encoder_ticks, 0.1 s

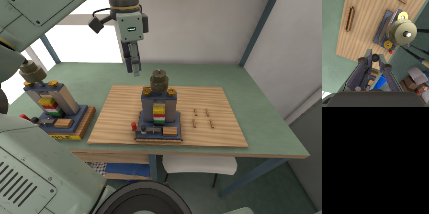R joints -51 117 56 101 -125 -113 20, 604 -57 237, 1 0 -100, -100 -8 -1, 15. Torso joints 603. Base. Head -17 47. Camera 232 -24 453, 65 -20 -73, -30 -95 0
1463,3377,2690,3202,621,763,2274,15,603,0,0,2048,1850,2580

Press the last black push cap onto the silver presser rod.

1471,3417,2659,3177,573,739,2249,0,604,0,0,2048,1850,2580
